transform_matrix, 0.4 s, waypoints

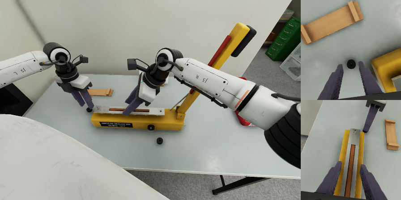R 381 276 113, -25 50 -83, 90 44 0, 48. L 336 493 48, 0 0 -100, 18 -98 0, 40. Base. Head 29 48. Camera 139 38 522, 58 32 -75, 48 -88 0
right matrix: -0.362 0.899 -0.248 0.381 0.744 0.439 0.503 0.276 0.561 -0.002 -0.828 0.113; gripper: 0.048
left matrix: 0.983 0.184 0.000 0.336 0.184 -0.983 -0.003 0.493 0.000 0.003 -1.000 0.048; gripper: 0.040
base: 0.000 0.000 0.000
head: 0.504 0.844

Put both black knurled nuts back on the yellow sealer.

right matrix: -0.451 0.866 -0.214 0.375 0.769 0.499 0.400 0.242 0.453 0.016 -0.891 0.143; gripper: 0.040
left matrix: 0.983 0.184 0.000 0.335 0.184 -0.983 -0.003 0.493 0.000 0.003 -1.000 0.048
head: 0.503 0.844
